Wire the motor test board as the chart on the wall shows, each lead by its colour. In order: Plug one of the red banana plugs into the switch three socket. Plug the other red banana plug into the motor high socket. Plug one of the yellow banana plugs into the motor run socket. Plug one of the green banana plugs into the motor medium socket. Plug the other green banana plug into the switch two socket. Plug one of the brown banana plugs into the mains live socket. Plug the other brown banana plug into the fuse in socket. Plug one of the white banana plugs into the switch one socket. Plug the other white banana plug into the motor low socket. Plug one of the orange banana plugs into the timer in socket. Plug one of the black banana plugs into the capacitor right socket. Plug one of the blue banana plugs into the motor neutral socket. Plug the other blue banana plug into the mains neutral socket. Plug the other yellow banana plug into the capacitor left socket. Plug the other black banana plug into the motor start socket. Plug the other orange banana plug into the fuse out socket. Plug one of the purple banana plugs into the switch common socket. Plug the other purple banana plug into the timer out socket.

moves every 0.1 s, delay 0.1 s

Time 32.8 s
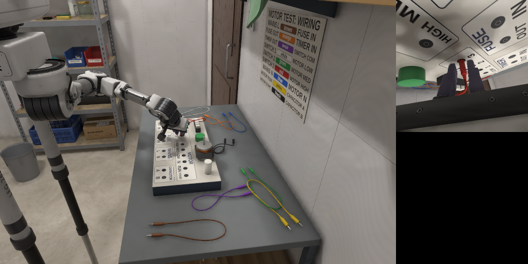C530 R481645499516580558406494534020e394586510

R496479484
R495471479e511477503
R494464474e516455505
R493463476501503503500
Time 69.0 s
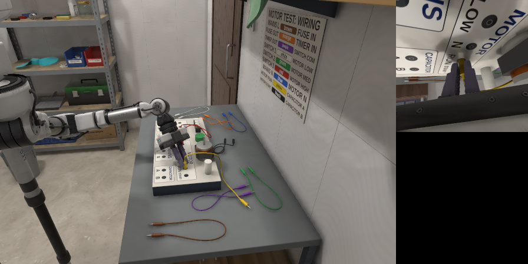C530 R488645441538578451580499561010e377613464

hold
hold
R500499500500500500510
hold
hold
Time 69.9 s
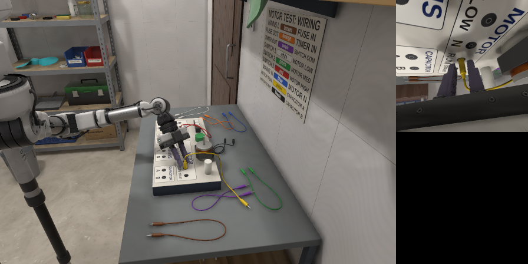C530 R488645441537579451580499560020e377612464

R490479512
R487471517
R484465520501500500500
R487464520503501500500e492476508
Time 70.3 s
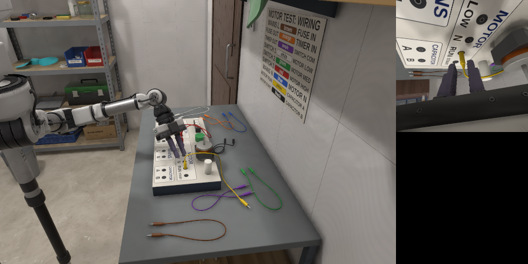C530 R484636446538579452580499561020e374608466

R495466517508502500500
R508472511514503500520
R523480503520504500500
R538488496526506500500
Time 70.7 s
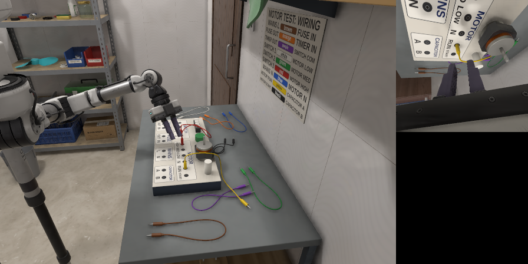C530 R482622454537584460581492558020e374597470

R549493492530507501500e553456513
R556497489532508503500
R560500488533508505500
R561502487532508506500
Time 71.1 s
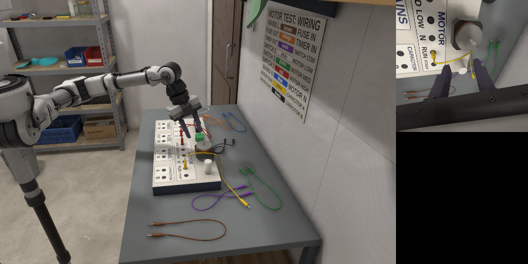C530 R501618451532594494587473542040e396579475

R561503487532508508500
R556509487531508510500e583469466
R550517488531507512500e578481458
R541527491530506513500e569495454
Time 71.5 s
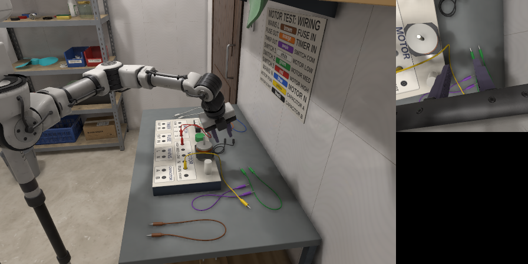C530 R526620446523591535594470516040e432565465

R532537493529506515500e561508451
R524541495527505515500e553517450
R517540496523503514500e543523453
R512532497518502511500
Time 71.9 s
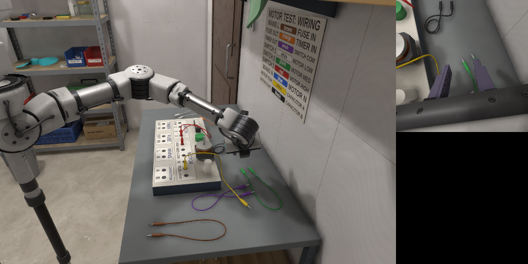C530 R541634442511573568599487498040e458567444

R507522498512501507500
R503513500507501504500
hold
hold
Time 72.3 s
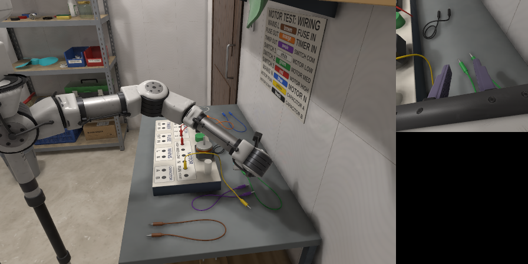C530 R545643441505559581600499494040e467574432

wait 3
R500501500
hold
R500501500
hold
hold
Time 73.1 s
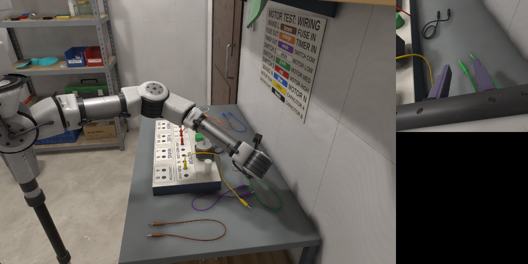C530 R544644442505559581600500494040e467574432

hold
R500506504500500500484
R500513509
R499521514501500500500
R500523515502501500500
